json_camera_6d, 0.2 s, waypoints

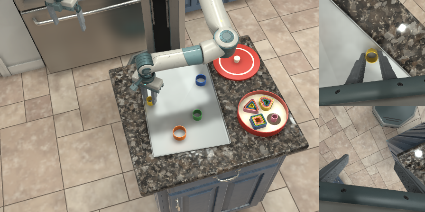R -408 -371 1739, 6 53 84, 94 25 -22, 128. L -42 -30 1740, 6 53 85, -88 -37 30, 33. Base. Camera 1481, -6 -53 -84
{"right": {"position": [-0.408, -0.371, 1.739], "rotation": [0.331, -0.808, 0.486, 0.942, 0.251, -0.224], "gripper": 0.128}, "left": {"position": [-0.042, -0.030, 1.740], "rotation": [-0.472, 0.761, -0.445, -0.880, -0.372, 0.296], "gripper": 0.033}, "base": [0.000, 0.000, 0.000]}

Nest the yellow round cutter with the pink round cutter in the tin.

{"right": {"position": [-0.407, -0.371, 1.738], "rotation": [0.331, -0.808, 0.487, 0.942, 0.251, -0.224], "gripper": 0.128}, "left": {"position": [-0.043, -0.046, 1.715], "rotation": [-0.472, 0.760, -0.447, -0.880, -0.373, 0.295], "gripper": 0.028}, "base": [0.000, 0.000, 0.000]}
